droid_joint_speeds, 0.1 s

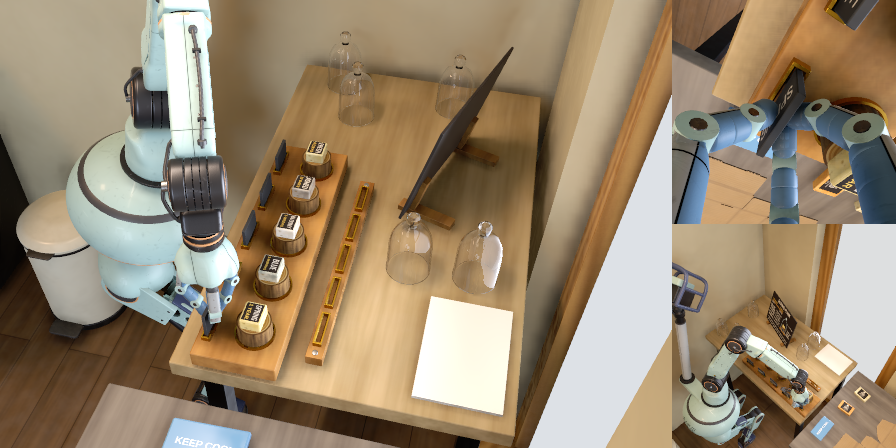R joints 62 12 107 9 51 -67, 204 -411 74, 0 -10 -100, 100 0 0, 4, tips 0 -13 146, 7 4 145, -7 5 145. Torso joints 149. Base. Camera 555 -1059 1013, -16 67 -72, 97 23 0

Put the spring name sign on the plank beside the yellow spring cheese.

[0.09, 0.20, -0.23, 0.17, 0.34, -0.19, 1.00, 0.000, 0.000, 0.000, 0.000, 0.000, 0.000, 0.000, 0.000, 0.000, 0.000, 0.000, 0.000, 0.00]
